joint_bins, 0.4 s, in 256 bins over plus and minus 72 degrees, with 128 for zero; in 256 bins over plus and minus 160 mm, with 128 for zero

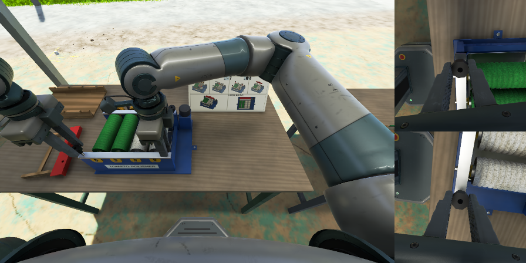R joints 93 0 -83 117 -84 95 -152, 373 108 162, 0 0 -100, 100 0 0, 27. L joints 104 82 -93 139 100 -95 155, 372 394 163, 0 0 -100, 99 13 0, 27. Torso joints 676. Base. Head 0 52. Camera 130 3 566, 61 0 -79, 0 -100 0

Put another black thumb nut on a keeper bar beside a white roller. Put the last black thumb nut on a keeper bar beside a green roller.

128 128 128 128 128 128 128 0 128 127 128 128 128 128 129 33 128 128 128 128 128 128
